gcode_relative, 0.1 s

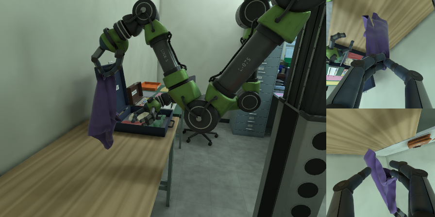R 529 -72 1006, 38 83 -40, -87 47 14, 40, tips 0 -29 145, 12 28 147, -12 28 146. L 601 90 1248, 39 -26 -88, 83 52 21, 0, tips 0 16 143, 12 1 145, -12 2 144. Base. Camera 291 768 1356, 14 -94 -31, -99 -16 5

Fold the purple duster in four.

T1 G91 G1 X0.0 Y0.0 Z0.0 A0.0 B0.0 C0.0 S39.8
